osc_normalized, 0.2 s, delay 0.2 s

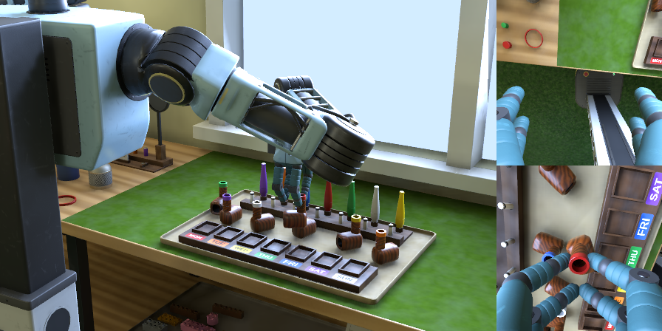R 422 -272 893, 0 0 -100, -100 -6 0, 13, tips 19 -14 131, 19 15 130, -19 7 128, -19 -7 128. L 323 181 1087, 0 0 -100, 0 -100 0, 112, tips 19 66 131, 19 -66 131, -19 -66 131, -19 66 131. Base. Camera -828 -816 1439, 84 43 -33, 46 -89 -1

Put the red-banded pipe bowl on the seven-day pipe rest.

[-0.063, 0.262, -0.013, -0.004, -0.005, 0.324, 1.00, 0.000, 0.000, 0.000, 0.000, 0.000, 0.000, 0.000, 0.000, 0.000, 0.000, 0.000, 0.000, 0.000, 0.000, 0.000, 0.000, 0.000, 0.000, -1.00, 0.000, 0.000, 0.000, 0.000, 0.000, 0.000, 0.000, 0.000, 0.000, 0.000, 0.000, 0.000, 0.000, 0.000, 0.000]
